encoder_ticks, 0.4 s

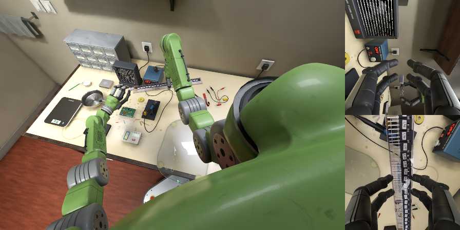R joints 14 20 35 60 114 155 121, 575 -325 219, 0 0 -100, 93 -37 0, 37, tips 18 -27 146, 18 26 145, -18 26 146, -18 -27 146. L joints -8 17 30 25 121 -60 82, 688 -80 214, 55 -84 0, 0 0 100, 18, tips 18 17 146, 18 -17 147, -18 -17 147, -18 17 147. Torso joints 772. Head -32 60. Camera 92 -36 842, 42 -26 -87, -52 -85 0
2212,2276,2449,2733,3343,3810,3428,37,18,-27,146,18,26,145,-18,26,146,-18,-27,146,1956,2238,2386,2336,3429,1365,2986,18,18,17,146,18,-17,147,-18,-17,147,-18,17,147,772,1688,2734

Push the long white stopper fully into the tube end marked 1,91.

2212,2275,2451,2733,3342,3811,3427,22,18,10,127,18,-23,114,-18,-23,114,-18,22,118,1960,2242,2383,2334,3429,1360,2988,10,18,13,147,18,-12,147,-18,-11,147,-18,12,147,772,1688,2734
